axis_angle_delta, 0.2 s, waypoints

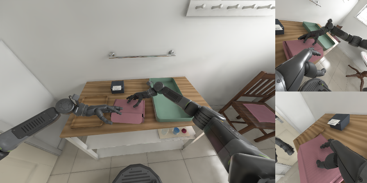R 502 -13 107, -60 59 -54, 78 58 -23, 76, tips 15 33 124, 24 98 126, 4 150 106, -17 141 101, -39 123 85. L 343 104 191, -59 -67 -45, -80 56 21, 80, tips 15 -33 124, 21 -106 124, 4 -150 106, -17 -142 100, -38 -123 85. Base. Head -5 42. Camera 87 -6 633, 72 -7 -69, -9 -100 0

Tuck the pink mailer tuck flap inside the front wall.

right position: 0.4 0.4 0.8; rotation: -0.07 0.99 0.07 6.7; gripper: 7.6; thumb: 0.0 0.0 0.0; index: 0.0 0.1 0.0; middle: 0.0 0.0 0.0; ring: 0.0 0.0 0.0; little: -0.1 0.0 0.0
left position: -2.0 -1.4 -0.2; rotation: -0.20 0.97 -0.14 10.6; index: 0.0 -0.1 0.0; middle: 0.0 0.0 0.0; ring: 0.0 0.0 0.0; little: 0.0 0.1 0.0
base: 0.0 0.0 0.0
head: -0.1 -0.1
